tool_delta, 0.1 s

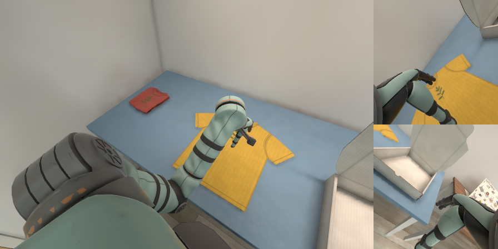R 520 487 -248, -1 100 0, 71 1 71, 81, tips 13 -10 103, 18 89 104, 3 90 105. L 173 473 371, -1 100 0, -71 -1 -71, 81, tips 13 10 103, 18 -89 104, 3 -90 105. Base. Head 45 45. Camera 647, -4 73 68, 100 5 0

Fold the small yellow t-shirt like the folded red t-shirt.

R512496493499499500500 L488505500501502500500 B500500500
